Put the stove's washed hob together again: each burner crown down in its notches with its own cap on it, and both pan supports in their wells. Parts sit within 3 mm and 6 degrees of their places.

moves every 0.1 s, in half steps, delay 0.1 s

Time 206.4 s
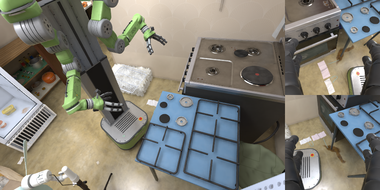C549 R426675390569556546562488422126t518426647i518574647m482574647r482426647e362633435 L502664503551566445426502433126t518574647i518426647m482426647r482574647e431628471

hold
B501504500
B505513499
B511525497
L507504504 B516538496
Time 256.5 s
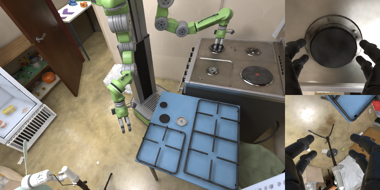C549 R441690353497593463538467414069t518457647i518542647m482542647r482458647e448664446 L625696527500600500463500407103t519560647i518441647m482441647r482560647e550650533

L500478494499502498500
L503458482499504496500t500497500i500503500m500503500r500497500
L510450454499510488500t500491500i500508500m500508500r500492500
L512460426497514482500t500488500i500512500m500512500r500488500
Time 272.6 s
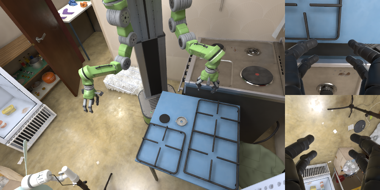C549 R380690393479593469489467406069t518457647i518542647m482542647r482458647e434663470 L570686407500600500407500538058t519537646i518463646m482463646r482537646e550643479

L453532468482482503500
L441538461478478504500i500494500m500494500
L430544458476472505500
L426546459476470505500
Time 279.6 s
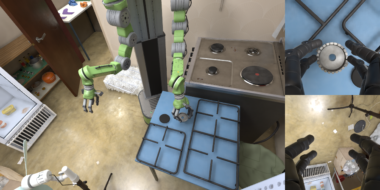C549 R380690393479593469489467406069t518457647i518542647m482542647r482458647e434664470 L532711373515590460406500466043t518531645i518473645m482460646r482540646e536655474

L585456521500486500500
L599456528500484500500
L603460533500482500500
L604462537502480499500
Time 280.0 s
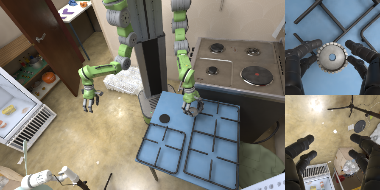C549 R380690393479593469489467406069t518457647i518542647m482542647r482458647e434664470 L550702377518590461410499457043t518531645i518473645m482460646r482540646e540654478

L603464541502480499500
L604464545499480498500
L604464549499480498500
L601464554502478499500e521500517
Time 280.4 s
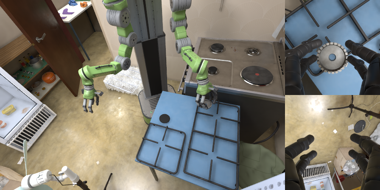C549 R380690393479593469489467406069t518457647i518542647m482542647r482458647e434664470 L568696384522591464416499446043t518531645i518473645m482460646r482540646e545653482

L599464555502478499500
L598466557502478499500
L596466560501478498500
L593470565499478498500
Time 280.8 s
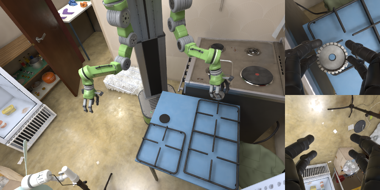C549 R380690393479593469489467406069t518457647i518542647m482542647r482458647e434664470 L591688397528591468426499433043t518531645i518473645m482460646r482540646e549653486

L594472567499478498500
L593478571502478499500
L591482572502476499500
L592486574500476500500
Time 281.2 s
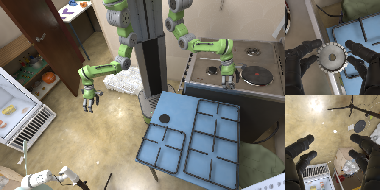C549 R380690394479593469489467406069t518457647i518542647m482542647r482458647e434664470 L608684408532591472435500424043t518531645i518473645m482460646r482540646e553651490

L590488576500476500500
L588490577501476498500
L587492579501476498500
L585496580502478499500
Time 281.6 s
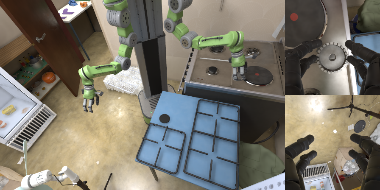C549 R380690393479593469489467406069t518457647i518542647m482542647r482458647e434664470 L629681425537591479451500413043t518531645i518473645m482460646r482540646e557650492

L584496582500478500500
L581498585499478498500
L579500586501476498500
L577498588501478498500
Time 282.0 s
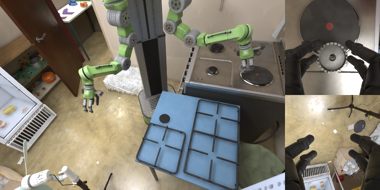C549 R381690393479593469489467406069t518457647i518542647m482542647r482458647e434664470 L646681442539591485465499406043t518531645i518473645m482460646r482540646e562649494

L575496589502478499500
L572498592500478500500
L569500595499478498500
L565502598501478498500
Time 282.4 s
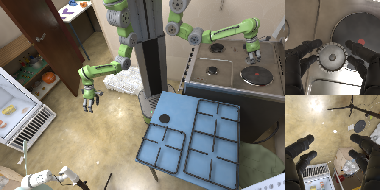C549 R381690393479593469489467406069t518457647i518542647m482542647r482458647e434664470 L662681461541591491480499402043t518531645i518473645m482460646r482540646e569648496

L562502599501480498500
L560504599500480500500
L554508601500480500500
L548512594501482498500
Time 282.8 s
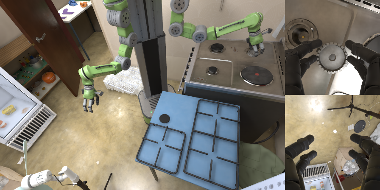C549 R381690393479593469489467406069t518457647i518542647m482542647r482458647e434664470 L675682481542591497494499400043t518531645i518473645m482460646r482540646e576646500

L539516587501484498500
L529516573501486498500
L521514560501490498500
L515512546502492499500
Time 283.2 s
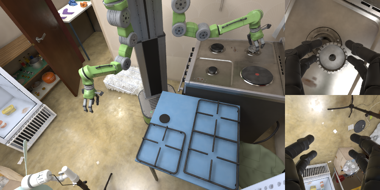C549 R381690394479593469489467406069t518457647i518542647m482542647r482458647e434664470 L683685497542591502505500400043t518531645i518473645m482460646r482540646e582646505

L512506534500494500500
L504504520
hold
hold
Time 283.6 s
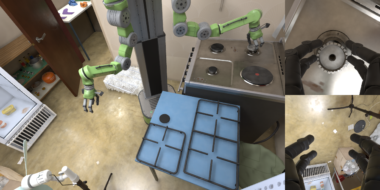C549 R381690394479593469489467406069t518457647i518542647m482542647r482458647e434664470 L685687503542591503508500400043t518531645i518473645m482460646r482540646e584646507

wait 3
L498498501
L496498501
hold
hold
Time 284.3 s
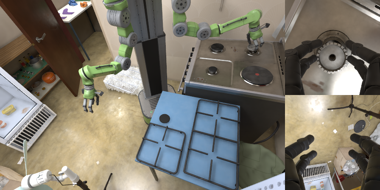C549 R381690393479593469489467406069t518457647i518542647m482542647r482458647e434664470 L685687503542591504508500400043t518531645i518473645m482460646r482540646e583646507

L498498501
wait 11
L509510502
L520520503499500498500
L520524503
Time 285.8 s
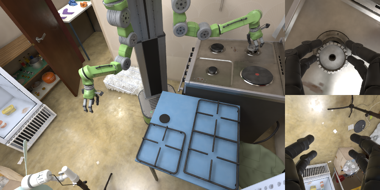C549 R381690393479593469489467406069t518457647i518542647m482542647r482458647e434664470 L686688503542591504508500400043t518531645i518473645m482460646r482540646e584646507

L513522502
L505518503
L501514502
L498510501
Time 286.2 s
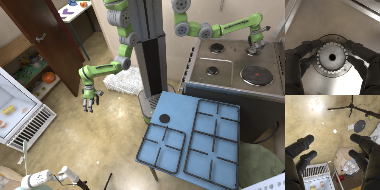C549 R381690393479593469489467406069t518457647i518542647m482542647r482458647e434664470 L689693503542591503508500400043t518531645i518473645m482460646r482540646e586646507

L498504501
hold
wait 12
Lt500502500i500497500m500511499r500490499
Lt500509501i500489501m500502500r500498500
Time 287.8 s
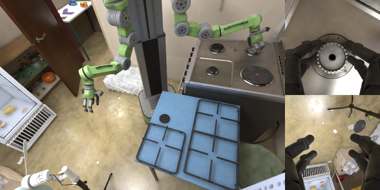C549 R381690393479593469489467406069t518457647i518542647m482542647r482458647e434664470 L689694503543590503508500400043t518531645i518473645m482460646r482540646e586647507

Lt500516501i500481501m500493500r500507500
Lt500516501i500481501m500491500r500509500
Lm500490500r500510500
Lt500504500m500495500r500505500
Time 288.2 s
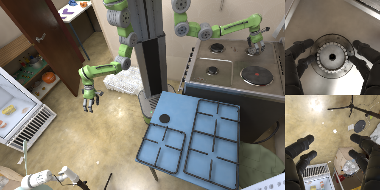C549 R381690393479593469489467406069t518457647i518542647m482542647r482458647e434664470 L689694503543590503508500400078t518548646i518454647m482453647r482547647e586647507

hold
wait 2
L496478495500502500500
L489460484500504500500t500499500i500501500m500501500r500499500
L477452457498510501500
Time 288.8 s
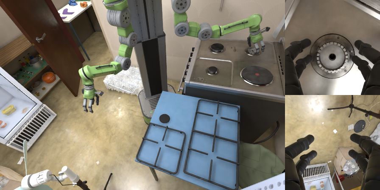C549 R381690393479593469489467406069t518457647i518542647m482542647r482458647e434664470 L689694503543590503508500400083t518550646i518451647m482450647r482550647e586647506

L461462430497514503500
L452468412497518505500r500499500
L446476405497520505500
L441484404497522505500
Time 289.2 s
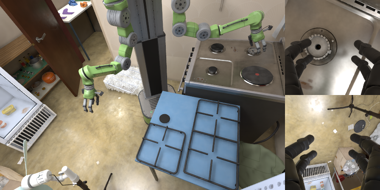C549 R381690394479593469489467406069t518457647i518542647m482542647r482458647e434664470 L682685490542591499499499400082t518549646i518451647m482450647r482550647e582645503

L436490408497522505500
L432494409497524505500
L430494410497524503500
L429498410497524503500
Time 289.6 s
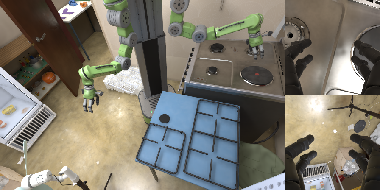C549 R381690393479593469489467406069t518457647i518542647m482542647r482458647e434664470 L669683471539592491483498401082t518549646i518451647m482450647r482549647e574646499

L425500413499526502500
L422500416499526502500
L420500417499526502500
L419500419497526503500
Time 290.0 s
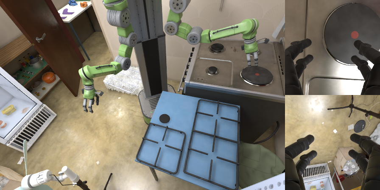C549 R381690393479593469489467406069t518457647i518542647m482542647r482458647e434664470 L656682455536592485469497405082t518549646i518451647m482450647r482549647e566647497

L417500420497528503500
L417500422499528502500
L416502424498528501500
L415504427498528501500
